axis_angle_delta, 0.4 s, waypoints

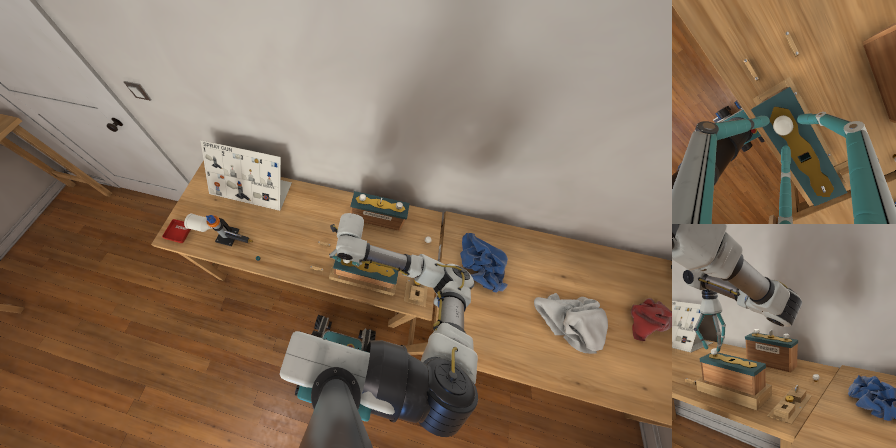R 401 66 196, 0 0 -100, 51 -86 0, 52, tips 0 -32 199, 29 14 200, -26 19 199. Base. Camera 36 12 1245, 43 12 -89, 27 -96 0

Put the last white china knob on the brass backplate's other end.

position: 6.4 -9.1 -0.3; rotation: 0.00 0.00 1.00 30.5; gripper: 5.6; thumb: 0.0 -0.2 0.0; index: 0.1 0.3 0.0; middle: -0.3 -0.1 0.0
